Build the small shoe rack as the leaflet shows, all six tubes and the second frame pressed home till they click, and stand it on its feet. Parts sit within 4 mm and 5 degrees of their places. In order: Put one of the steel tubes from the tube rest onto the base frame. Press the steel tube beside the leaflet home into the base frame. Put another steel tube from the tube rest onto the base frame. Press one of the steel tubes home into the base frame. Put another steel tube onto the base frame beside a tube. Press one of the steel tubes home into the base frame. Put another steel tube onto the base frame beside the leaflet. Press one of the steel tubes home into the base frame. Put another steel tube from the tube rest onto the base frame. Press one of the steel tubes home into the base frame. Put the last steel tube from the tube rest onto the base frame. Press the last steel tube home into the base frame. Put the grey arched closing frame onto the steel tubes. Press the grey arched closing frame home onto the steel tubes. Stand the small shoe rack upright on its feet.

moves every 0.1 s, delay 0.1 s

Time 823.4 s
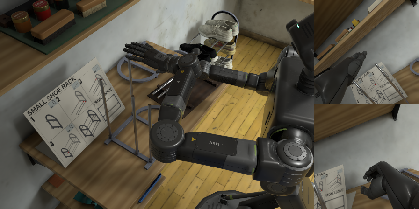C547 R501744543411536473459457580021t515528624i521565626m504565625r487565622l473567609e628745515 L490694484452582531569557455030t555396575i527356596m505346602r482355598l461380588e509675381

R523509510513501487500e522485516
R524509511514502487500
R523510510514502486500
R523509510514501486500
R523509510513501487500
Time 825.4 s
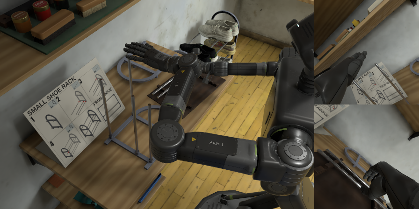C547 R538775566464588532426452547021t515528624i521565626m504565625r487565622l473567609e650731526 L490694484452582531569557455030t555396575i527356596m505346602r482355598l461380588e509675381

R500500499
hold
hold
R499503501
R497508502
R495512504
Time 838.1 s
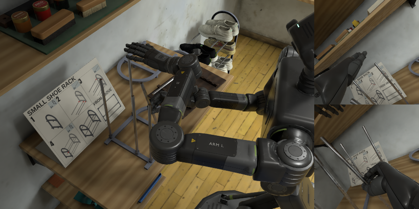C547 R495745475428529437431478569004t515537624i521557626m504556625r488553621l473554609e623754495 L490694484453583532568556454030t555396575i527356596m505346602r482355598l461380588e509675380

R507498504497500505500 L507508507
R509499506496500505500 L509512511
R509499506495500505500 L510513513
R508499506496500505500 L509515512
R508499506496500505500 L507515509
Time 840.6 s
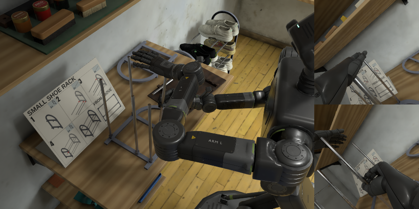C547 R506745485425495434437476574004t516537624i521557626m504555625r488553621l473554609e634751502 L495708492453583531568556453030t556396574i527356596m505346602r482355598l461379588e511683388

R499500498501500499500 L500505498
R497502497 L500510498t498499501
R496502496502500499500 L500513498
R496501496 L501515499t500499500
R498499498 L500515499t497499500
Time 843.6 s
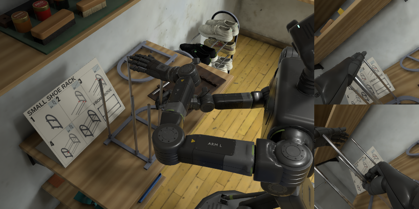C547 R503747483425503434435478573000t515541624i521554625m504552623r487552621l473552609e632752501 L492712491458585531571552453029t554396574i527356596m505346602r482355598l461379588e511685387

R497499498501500497500 L491503496
R497499498 L493504497
L495506498t501501500
R499499499500500499500 L497508498
L498511498t502501500
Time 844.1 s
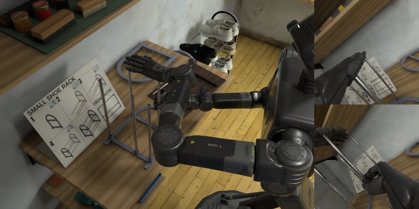C547 R501747483425505434435480573000t515541624i522554625m505552623r487552620l473552609e630752501 L489712490459585531571552453029t553396574i527356596m505346602r482355598l461379588e510685385

L499512499t502501500
L499513499t503501500
hold
L498513499t502500501
Rt502510497
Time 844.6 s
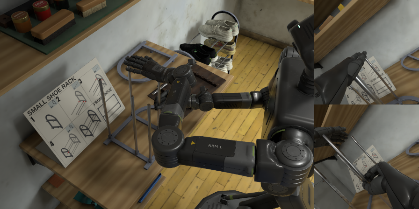C547 R501747482425506434435480573000t515541624i522554625m505552623r487552620l473552609e630752501 L489713490460586531572551453030t556397574i527356596m505346602r482355598l460379588e510685384

Lt501500501
L498512499
Lt501501500
hold
R499500500 Lt499500500
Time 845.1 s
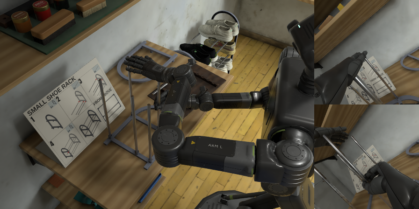C547 R501747482425506434435480573000t515542624i522554625m505552623r487552620l473552609e630752501 L489713490460586531572551452030t557397574i527356596m505346602r482355598l460379588e510685385

Lt500500501
Lt497499501
Lt499500500l500501500
hold
hold
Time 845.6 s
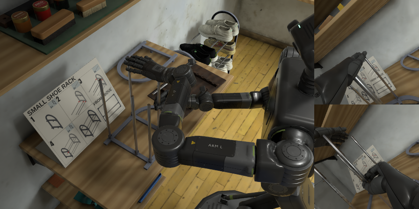C547 R501747482425506434435480573000t516542624i522554625m505552623r487552620l473552609e630752501 L489713490460586531572551452029t555396574i527356596m505346602r482355598l461380589e510685385

Lt501500500l499496495
Lt502501500
Rt501508497i499494497m500498499r501499500 Lt502500500
Rt500503499i500498499m500499500 L498509499t499500500
Rt500499500i500501500m500501500r500501500 L499504499
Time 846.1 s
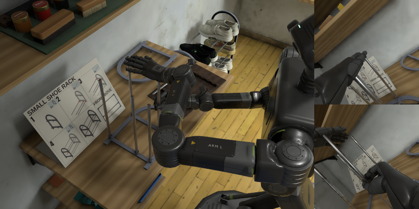C547 R501747482425506434435480573000t516542624i522554625m505551623r487552621l473552609e630752501 L489713490460586531572550452030t557397574i527356596m505346602r482355598l461380588e510685385

Rt500499500i500501500m500502500l500502500 L499495499
Rt500498500i500502500m500503500r499502500l500503500 L500485499t501500501
Rt500498500i500503500m500503500r499503500l500503500 L504476496t502500501
Rt500494500i500505501m500505501r500507500l500506500 L509471492501500503500t500499500e498485497
Rt499488500i500509501m500511502r500511500l500510500 L514473486501500503500e497485492
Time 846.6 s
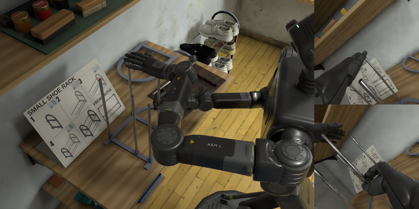C547 R501747483425506434435480573003t516538624i522557625m505555623r487555621l473555609e630752501 L490707489458585531571552453030t557397575i527356596m505346602r482355598l460379588e510683384

Rt499490500i500508500r501510501l500511500 L518478481501500503500t497499500e497489489
Rr500507501l499510500 L521483477501499502500t499500500e497491488
Ri499502500m499503500 L523486475500499502500t501500500
R503499501r500501500 L521489476500499502500
R507497504t500501500i499499500m500499500r501499500l500499500 L519490480500500502500
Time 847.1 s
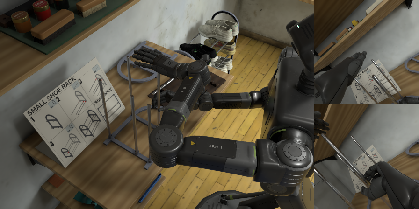C547 R501747483425506434435480573023t515527624i521566625m504566625r487566621l472569609e630752501 L500697479454583532569556454029t555396574i527356596m505346602r482355598l460379588e509678379

R513497509t501505499m500499500 L514493485500500502500
R518497513501501500500t500501500i500499500r500499500 L510495490
R522496520502502500500t500503500i500498500 L505497494
R524495524503503499500t501508498i500495499m500498499
R525493529506506499500t500501500i500499500m500500501
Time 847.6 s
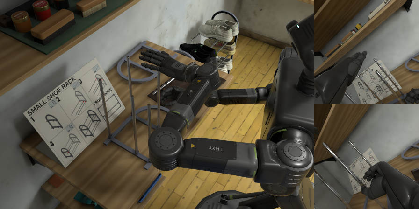C547 R509746490424507436436479574019t515530624i521564625m504565625r487565621l473568609e637750505 L505695474452582532568557454029t556396574i527356596m505346602r482355598l460379588e508677376

R524490532508510499500t500497501i500502501m500500501
R523488534511512499500i500503501
R521488536512514498500
R519490535513513496500
R516494534514511495500
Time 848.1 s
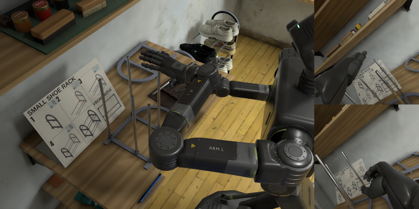C547 R520742509413519454450467580020t515530624i521564626m504565626r487565621l473568609e650747502 L505695474452582532568557454029t556396574i527356596m505346602r482355598l460379588e508677376

R512499532514508492500
R509504531514506490500
R506507530515504488500
R505510529515503487500
R505510528515503487500
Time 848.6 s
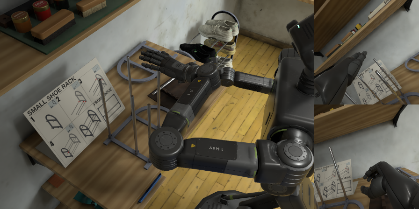C547 R526744526414543472452455575020t515529624i521565626m504565626r487565621l473568609e654744505 L505695474452582532568557454029t556396574i527356596m505346602r482355598l460379588e508677376

R505510527514503487500
R504511527514503487500
R504511528515503486500e499483523
R504511528515502486500e498483523
R504511528514502486500e497485521
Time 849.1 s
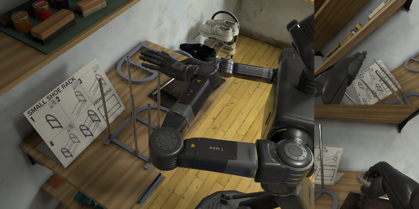C547 R528751542427567491444449565020t515529624i521565626m504565626r487565621l473568609e655737516 L505694474452582532568557454029t556396574i527356596m505346602r482355598l460379588e508677376

R504512527514503486500e495488517
R504511526515503487500
R504511527515503487500
R504513527514503486500
R504513527514502486500
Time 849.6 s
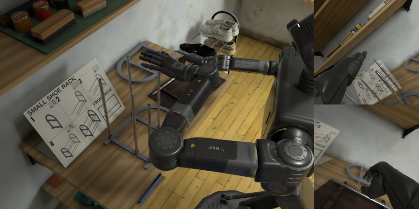C547 R531759558445582513435448555020t515529624i521565626m504565626r487565621l473568609e652731525 L505695474452582532568557454029t556396574i527356596m505346602r482355598l460379588e508676376

R504514526514502487500
R502517522512502490500
R500520517509502492500
R498522511505501495500
R497522507503500497500
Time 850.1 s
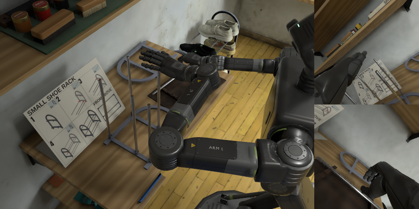C547 R532768570462587532427451547020t515529624i521565626m504565626r487565621l473568609e646730528 L505695474452582532568557454029t556396574i527356596m505346602r482355598l460379588e508676376

R498517503
R499511501
R499505500
hold
hold
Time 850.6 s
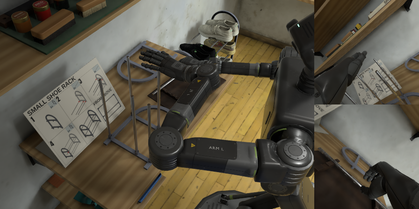C547 R531775572463587533426451546020t515529624i521565626m504565626r487565621l473568609e643734526 L505695474452582532568557454029t556396574i527356596m505346602r482355598l460379588e508676376

hold
R499503501
R498508502500501500500
R496512504
R495515505t500503500i500496500m500497500r500498500l500497500
R495514505t500505500i500494500m500494500r500495500l500495500
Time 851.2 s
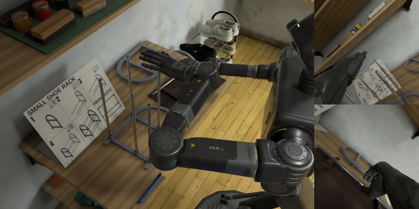C547 R530779574463587533426451546020t515529624i521564626m504565626r487565621l473567609e641735525 L505695474452582532568557454029t556396574i527356596m505346602r482355598l460379588e508676376

R495511503t500505500i500494500l500494500
R497505502t500505500i500493500m500494500r500495500l500494500
R499503500t500504500i500499500m500494500r500495500l500494500
Rt500499500i500500499m500494500r500495500l500494500
Rt500504499i500494498m500499499r500493500l500493500
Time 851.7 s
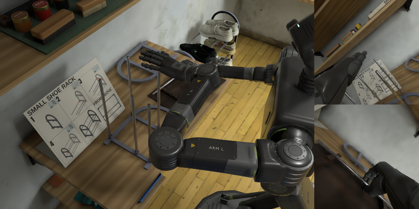C547 R528784575463587533426451546008t515535625i521559626m504557626r487558621l472558609e637738523 L505695474452582532568557454029t556396574i527356596m505346602r482355598l460379588e508676376

Rt500510497i500490498m500498498r500493500
R501499499t501516495i500488497m500496497r500496499
Rt501516494i499488496
R501499499t501517494i499488496m501495498r501496498l500499500
Rr501497499
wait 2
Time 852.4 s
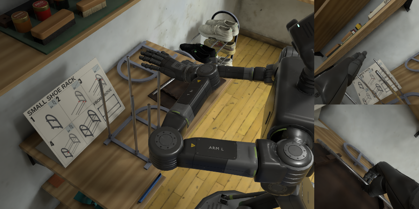C547 R528784575463587533426451546005t516536624i521557626m504556625r487554622l473552610e637738523 L505695474452582532568557454029t556396574i527356596m505346602r482355598l460379588e508676376

R500495499
R500490499
R500483499
R501477497499500501500e507488513
R501471491497499502500e511484515
R501469483495499502500e513483514
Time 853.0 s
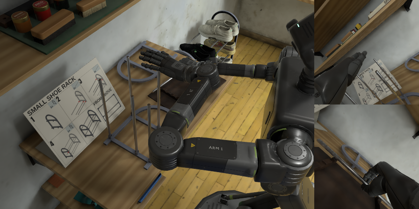C547 R528778575463587533426451547005t516536624i521557626m504555625r487553622l473552610e639735526 L505695474452582532568557454029t556396574i527356596m505346602r482355598l460379588e508677376

R502470474492498503500
R503472465489497505500
R503474458486496506500
R503475454484496507500
R502475451483496507500
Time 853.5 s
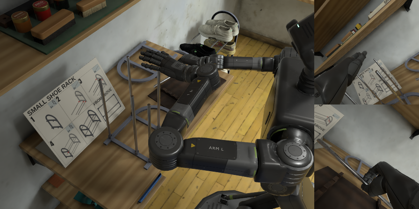C547 R529765561456588517428454551005t516536624i521557626m504555625r487553622l473552610e646728531 L505695474452582532568557454029t556396574i527356596m505346602r482355598l460379588e508677376

R503476451484496507500
R503476451484496507500
R503477452484496507500e510497497
R502476452483495507500e508499496
R502476452483495507500e507503493
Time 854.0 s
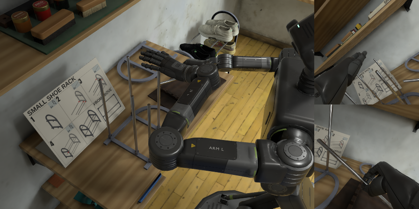C547 R530752535445583489429461559005t516536624i521557626m504555625r487553622l473552610e653727529 L505695474452582532568557454029t556396574i527356596m505346602r482355598l460379588e508677376

R502477452484496507500e505508490
R502478451484496507500
R500479451484496507500
R498481451484495507500
R492485452484495507500m500497499r501496498
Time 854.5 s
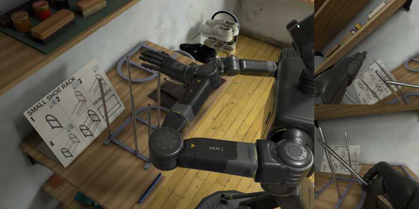C547 R531740507437566460429472564005t516536624i521557626m504555625r487553622l473552610e655734521 L505695474452582532568557454029t556396574i527356596m505346602r482355598l460379588e508677376

R486489454484496506500
R479495455485496506500
R474499455486496506500r500498499
R472503457487497506500
R472505459488497505500
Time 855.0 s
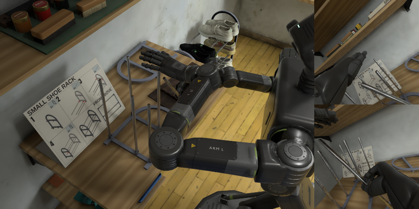C547 R523736485435548441427480565005t516536624i521557626m504555626r488553621l473552610e646745509 L505695474452582532568557454029t556396574i527356596m505346602r482355598l460379588e508677376

R476509464491498504500
R480510470493498503500
R485511478
R490510485
R494508490
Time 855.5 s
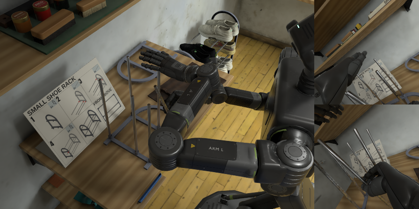C547 R512740467435534432425486565005t516536624i521557626m504555626r487553621l473552610e635754494 L505695473452582532568557454029t556396574i527356596m505346602r482355598l460379588e508677376

R496506493500500500500
hold
hold
hold
hold
hold
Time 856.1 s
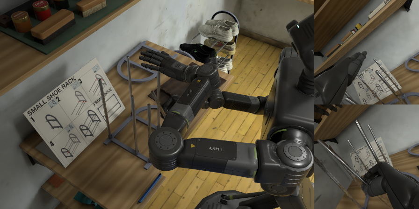C547 R510743465435534432425486565005t516536624i521557626m504555626r487553621l473552610e633755491 L505695474452582532568557454029t556396574i527356596m505346602r482355598l460379588e508677376

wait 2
R501502500
R501504500
R500507500
R500507500501500501500
R499507499
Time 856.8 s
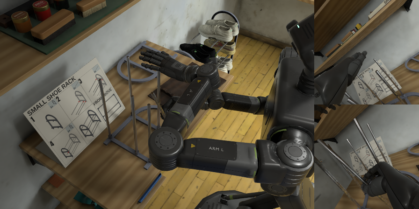C547 R510745465435534432425485565005t516536624i521557626m504555626r487553621l473552610e634755491 L505695473452582532568557454029t556396574i527356596m505346602r482355598l460379588e508677376

R498505498
R498502497499500500500 L501499500
R500500498498500501500 L502500501
R503499501497500503500 L504503504
R506499505496500504500 L506507507
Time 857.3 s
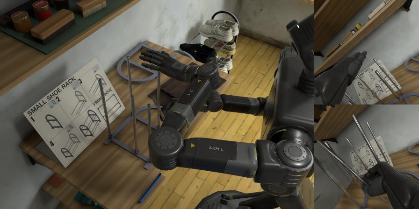C547 R509747464434532432426485565005t516536624i521557626m504555626r487553621l473552610e634755491 L505695474452582532568557454029t556396574i527356596m505346602r482355598l460379588e508677377

R507499506496500505500 L509511511
R507499506495500505500 L510513513500500499500e504505517
R507499506495500505500 L509514512e504504516
R507498507495500504500 L507513509
R507499506496500504500 L505515505
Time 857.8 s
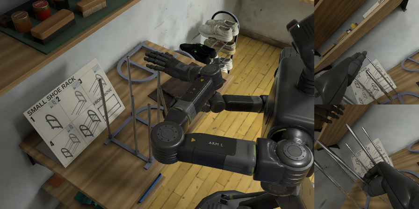C547 R512746468432521430427484566005t516536624i521557626m504555626r487553621l473552610e639753494 L509701480453582532568557454029t556396574i527356596m505346602r482355598l460379588e510679383

R507498505496500505500 L502515501
R506499505495500505500 L500514499
R506499506495500504500 L500509499
R507500506495500504500 L500505499
R507500505496500504500 L501501499499500500500
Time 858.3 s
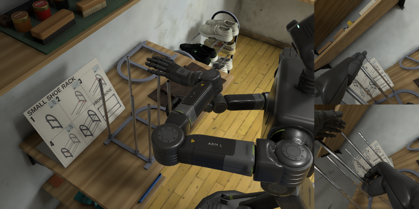C547 R516745471431510428428484568005t516536624i521557626m504555626r487553621l473552610e643751499 L510708481453582532568557454029t556396574i527356596m505346602r482355598l460379588e510684385

R507501505496500504500
R506501505497500504500
R505502504497500503500
R504501502498500502500
R502500501
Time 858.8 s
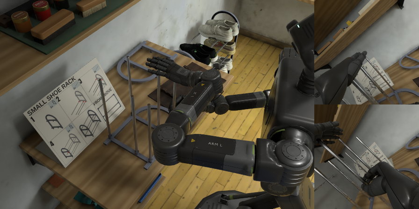C547 R519746474430500428429484569005t516536624i521557626m504555626r487553621l473552610e645749503 L510708481453583531568556454029t556396574i527356596m505346602r482355598l460379588e510684385

hold
hold
Rt500516494r501496498
hold
hold
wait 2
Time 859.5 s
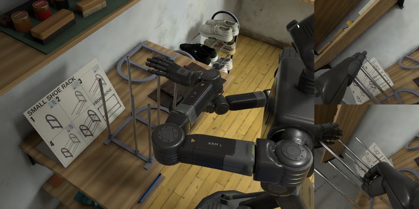C547 R519746475430500428429484569005t516535624i521556626m504555626r488553621l473552610e646748503 L510708481453583531568556454029t556396574i527356596m505346602r482355598l460379588e510684385

R499500498 L499500499
hold
hold
hold
R500500499 L500502498
R500502498 L500505498
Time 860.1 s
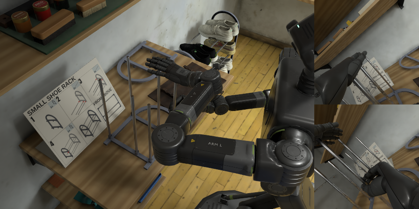C547 R519747475430500428429484569005t516535624i521556626m504555626r488553621l473552610e645748503 L510708481453583531568556454029t556396574i527356596m505346602r482355598l460379588e510684385

R500504498 L500509498501500500500
R499504498 L499512498
L499513498e501504500
Rm500497498r500498499 L500513499
L500511499
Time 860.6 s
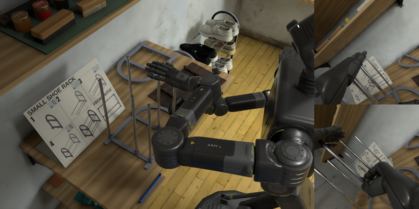C547 R518748474430500428429484569005t516535624i521556626m504555625r488553621l473552610e645748503 L509715481453582532568557454029t556396574i527356596m505346602r482355598l460379588e511687385

L500511499
L500514498
L499517499
L498519499
L497520499t499500500
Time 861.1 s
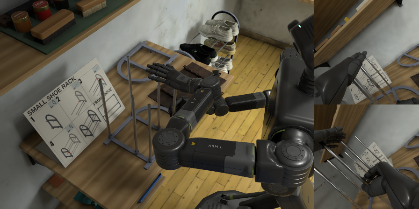C547 R519748474430500428429484569005t515536624i521557626m504556625r487554621l473552610e645748503 L510716481454583532569556454029t556396574i527356596m505346602r482355598l460379588e511688385

L497520499
hold
Lm499500500
Lt501500500
R499500501 L498519501501499502500
Lm500501500
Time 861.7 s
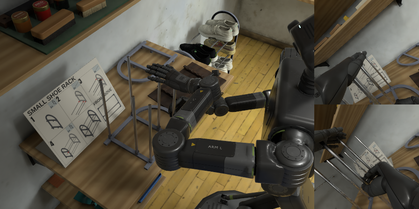C547 R519748474430500428429484569005t515536624i521557626m504556625r487554621l473552610e645748503 L510716481455584531569555453030t555396574i527356596m504346602r482355598l460379588e511688384

hold
hold
R498500501
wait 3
R499500501t501515496r501497498
Rt500507498i499494498m500498499r500498499 L499515500
Rt500500499i500501500m500501500r500500501 L499509500
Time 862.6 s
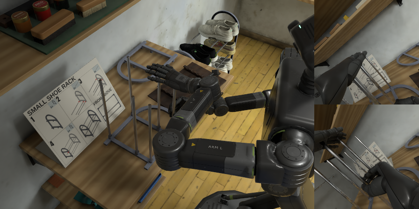C547 R518748474430500428429484569005t516536624i521557626m504556625r488554621l473552610e644748503 L510716481455584531570555454029t556396574i527356596m504347602r482355598l460379588e511688384

Rt500499500r500501500l500501500 L499499500
Rt500499500i500502500m500502500r500502500l500502500 L499487500
Rt500499500i500502500m500503500r500503500l500503500 L499475498e498488499
Rt499498499i500503500m500504500r500504500l500504500 L498468494e497480497
Rt499492499i500510499m500509500r500510500l500513500 L492469485
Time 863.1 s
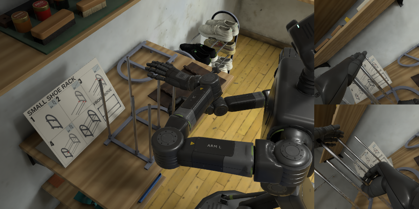C547 R518749475430500428429484569011t516533625i521559626m504558625r487556621l473553609e645748503 L510712481454583531569555454029t556396574i527356596m504347602r482355598l460379588e510686384

Rt499487499i500511499m500511500r500510500l499513500 L486474476
R501499498t500491500r500511500l500514500 L479477467
R503499499t500497501l500509500 L474480461
R508498504t500501501i500501500 L473483459e497490449
R513498511 L475485463e500490453
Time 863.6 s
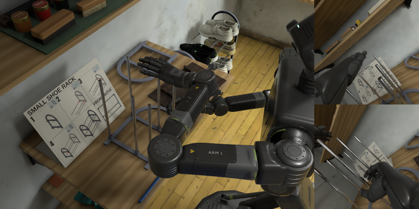C547 R519749475430500428429484569034t515521624i521571626m504570625r487569621l473571610e645748503 L502698468453582531569557454029t556396574i527356596m504347602r482355598l460379588e508679369

R518496518i500499500 L482488472e502491465
R521492523 L488493481e502496475
R522483525 L495496491e501500488
R520478525 Le500502496
R515479519 L500499500
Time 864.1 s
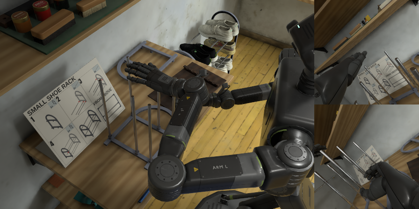C547 R528745484430500428429484569032t515523625i521570626m504570625r487571621l473573610e654741512 L493694455453582532569557454029t556396574i527356596m504347602r482355598l460379588e508676353

R509484512
R504492505
hold
hold
hold
